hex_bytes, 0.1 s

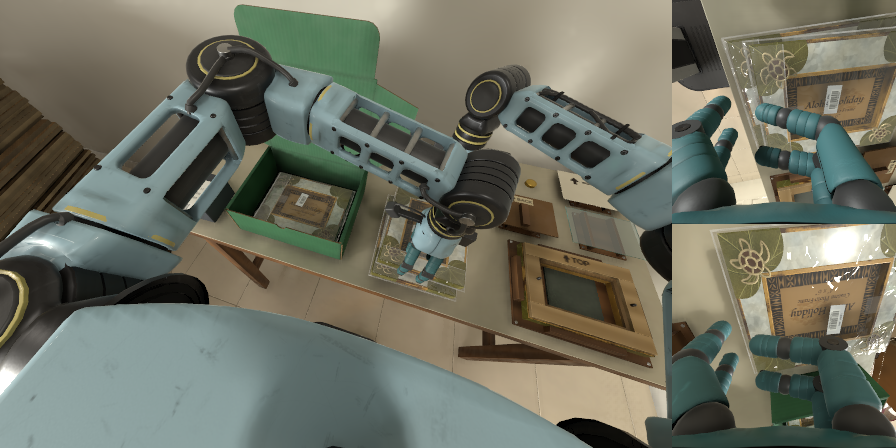R 238 421 328, -7 99 -13, -42 -14 -89, 24, tips 19 -58 131, 19 -17 103, -19 -17 103, -19 -58 131. L 170 419 185, 4 99 12, 43 -12 90, 26, tips 19 -16 115, 19 -58 131, -19 -58 131, -19 -17 103. Base. Camera 541, 0 87 50, 100 0 0

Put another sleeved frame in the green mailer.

80C7F68018047F77F5C998008008008008008008008008008008008007E38078098087FA7F4C5D800800800800800800800800800800800800800800800
